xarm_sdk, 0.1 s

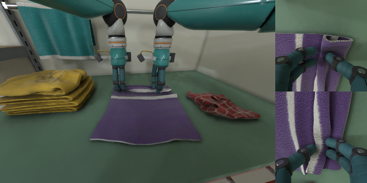R 536 -82 885, -4 0 -100, 100 2 -4, 16, tips 0 -17 145, 12 16 147, -12 16 146. L 538 63 887, -3 -1 -100, 100 0 -3, 16, tips 0 17 146, 12 -16 146, -12 -16 146. Base. Head 0 30. Camera 198 0 1062, 87 0 -50, 0 -100 0
right.set_servo_cartesian([535.9, -82.2, 884.9, -178.0, -0.1, 91.3])
right.set_gripper_position(109)
right.move_thumb(0.0, -17.3, 145.4)
right.move_index(11.5, 15.7, 146.7)
right.move_middle(-11.5, 16.2, 146.2)
left.set_servo_cartesian([537.9, 62.6, 887.0, -178.2, 0.8, 90.1])
left.set_gripper_position(109)
left.move_thumb(0.0, 17.1, 145.8)
left.move_index(11.5, -16.1, 146.3)
left.move_middle(-11.5, -16.4, 146.2)
base.move(0.0, 0.0, 0.0)
head.move(-0.1, 30.0)

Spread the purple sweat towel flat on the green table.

right.set_servo_cartesian([532.4, -73.6, 882.9, -178.5, 0.5, 92.5])
right.set_gripper_position(122)
right.move_thumb(0.0, -17.2, 145.4)
right.move_index(11.5, 20.3, 148.4)
right.move_middle(-11.5, 16.2, 146.0)
left.set_servo_cartesian([531.9, 71.1, 887.5, -178.2, 0.8, 91.3])
left.set_gripper_position(114)
left.move_thumb(0.0, 17.7, 145.3)
left.move_index(11.5, -16.3, 146.3)
left.move_middle(-11.5, -16.8, 146.5)
base.move(6.0, 2.5, -1.2)
head.move(-0.1, 29.9)
